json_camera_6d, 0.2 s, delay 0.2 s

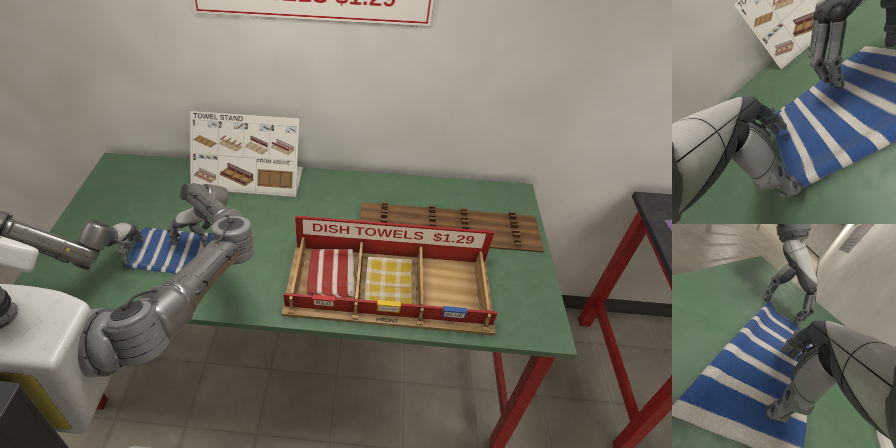R -503 61 1806, -4 72 70, -99 -11 6, 85, tips 10 0 134, 25 102 135, 6 102 135, -11 102 132. L -689 90 1790, -1 67 74, -11 74 -67, 85, tips 10 0 134, 25 -101 136, 7 -102 135, -11 -102 131. Base. Camera 1363, 1 -72 -70
{"right": {"position": [-0.503, 0.061, 1.806], "rotation": [-0.123, 0.690, -0.713, -0.992, -0.111, 0.064], "gripper": 0.085, "thumb": [0.010, 0.000, 0.134], "index": [0.025, 0.102, 0.135], "middle": [0.006, 0.102, 0.135], "ring": [-0.011, 0.102, 0.132]}, "left": {"position": [-0.689, 0.090, 1.790], "rotation": [0.994, 0.090, -0.067, -0.112, 0.736, -0.667], "gripper": 0.085, "thumb": [0.010, 0.000, 0.134], "index": [0.025, -0.101, 0.136], "middle": [0.007, -0.102, 0.135], "ring": [-0.011, -0.102, 0.131]}, "base": [0.000, 0.000, 0.000]}

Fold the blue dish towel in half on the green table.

{"right": {"position": [-0.503, 0.061, 1.806], "rotation": [-0.123, 0.690, -0.713, -0.992, -0.111, 0.064], "gripper": 0.085, "thumb": [0.011, 0.000, 0.133], "index": [0.025, 0.102, 0.135], "middle": [0.006, 0.102, 0.135], "ring": [-0.011, 0.102, 0.132]}, "left": {"position": [-0.689, 0.096, 1.796], "rotation": [0.994, 0.090, -0.067, -0.112, 0.736, -0.667], "gripper": 0.085, "thumb": [0.010, 0.000, 0.134], "index": [0.025, -0.101, 0.135], "middle": [0.007, -0.102, 0.135], "ring": [-0.012, -0.102, 0.131]}, "base": [0.000, 0.000, 0.000]}
